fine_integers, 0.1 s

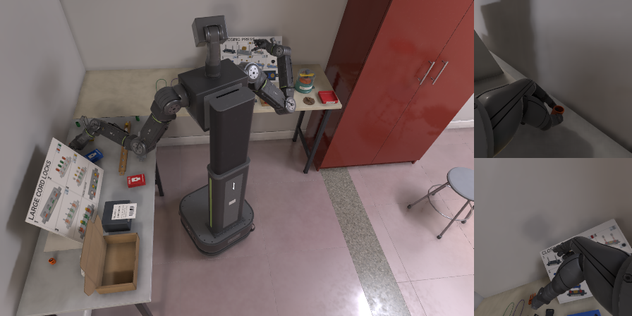R 347 -460 366, 66 68 -32, 71 -70 1, 81, tips 13 -10 103, 18 89 104, 3 90 105, -11 90 102, -24 88 86. L 455 637 35, 59 41 -69, 57 -82 0, 3, tips 13 -28 104, 13 -48 106, 5 -38 53, -8 -34 48, -18 -34 43. Base. Camera -923 597 1309, 50 -40 -77, -56 -82 6
34723,-45959,36600,-20671,-8759,-14844,8060,1253,-1035,10329,1775,8898,10427,330,8962,10528,-1055,8990,10218,-2365,8785,8576,45544,63730,3516,-25754,-7970,-10931,268,1305,-2766,10412,1334,-4776,10556,550,-3811,5301,-809,-3419,4773,-1808,-3423,4299,0,0,0

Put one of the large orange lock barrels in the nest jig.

34700,-45988,36596,-20663,-8764,-14859,8060,1252,-1034,10330,1776,8898,10428,330,8961,10529,-1056,8989,10218,-2365,8784,8576,44202,58947,4701,-26634,-6448,-10888,0,1442,-3653,10138,1432,-3998,10225,545,-3752,5354,-813,-3473,4723,-1807,-3521,4301,4,-5,-5
